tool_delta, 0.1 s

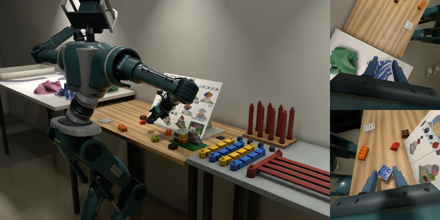R -74 521 1623, -55 68 49, 67 1 74, 43. L -508 263 2092, 29 94 -18, -54 1 -84, 40. Base. Camera 584, 0 28 96, 100 1 0

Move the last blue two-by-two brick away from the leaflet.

R490500521500500500490 L500500500 B500500500
